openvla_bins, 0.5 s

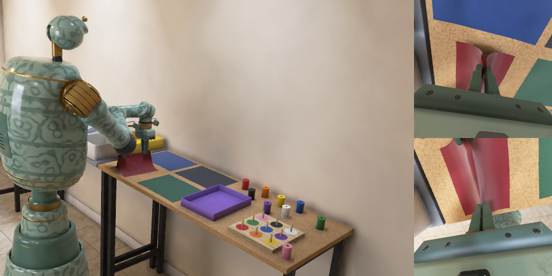R -403 84 2066, 7 91 42, 69 26 -68, 2. L -314 66 2154, -7 96 28, 69 25 -68, 8. Base. Camera 754, 8 -96 -28

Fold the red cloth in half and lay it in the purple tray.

132 80 113 128 128 128 10 132 79 114 128 128 128 11 128 128 128
